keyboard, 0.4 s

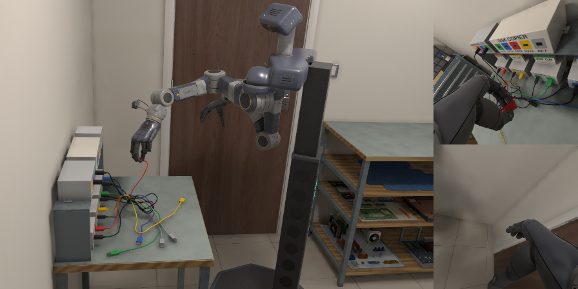R 33 700 2129, 0 100 0, -95 0 30, 96, tips 15 -12 123, 21 106 124, 4 106 125, -13 107 122, -28 104 102. L -234 648 1499, 0 100 -2, 43 2 90, 12, tips 15 -34 124, 23 -61 125, 6 -61 125, -10 -43 56, -22 -42 51. Base. Camera 834, 3 36 93, 100 -8 0

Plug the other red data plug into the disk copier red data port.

L> a4 r25 s26 q16 j2 x11 thumb -1 0 -1
